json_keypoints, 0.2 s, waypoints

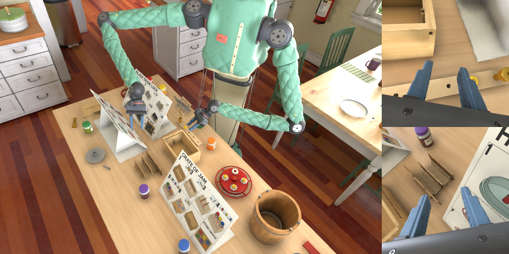R 653 -328 998, 61 29 -74, 42 -91 0, 46. L 401 -105 867, 44 -55 -71, -78 -62 -1, 37. Base. Camera 1440 302 2053, -64 -25 -73, -41 91 5
{"right": {"points": [579.7, -362.3, 1086.9, 638.7, -298.0, 998.2, 666.5, -357.4, 997.9]}, "left": {"points": [347.7, -39.0, 952.2, 378.5, -122.3, 866.7, 423.0, -86.8, 867.0]}, "base": [0.0, 0.0, 0.000]}

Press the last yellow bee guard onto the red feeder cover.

{"right": {"points": [579.5, -362.2, 1087.0, 638.6, -297.9, 998.4, 666.4, -357.3, 998.1]}, "left": {"points": [334.7, -62.0, 947.4, 355.4, -146.2, 859.7, 403.4, -115.5, 860.0]}, "base": [0.1, 0.1, 0.000]}
